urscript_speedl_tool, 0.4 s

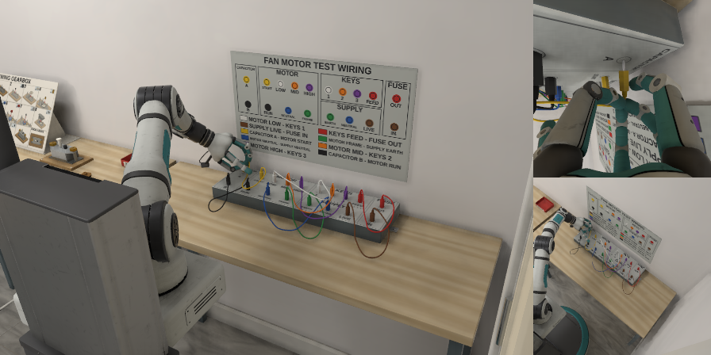R -92 718 1490, 81 59 5, 50 -73 47, 0, tips 0 -5 133, 29 -10 147, 6 4 134, -5 5 134, -111 -36 129. Base. Camera 814, -2 46 89, 100 5 0

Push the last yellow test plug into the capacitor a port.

speedl(in_tool([0.015, -0.005, -0.026, 0.00, 0.00, 0.00]), a=5)
rq_move(244)
set_thumb([0.000, 0.000, 0.000])
set_index([0.000, 0.000, 0.000])
set_middle([0.000, 0.000, 0.000])
set_ring([0.000, 0.000, 0.000])
set_little([0.000, 0.000, 0.000])
set_base([0.000, 0.000, 0.000])
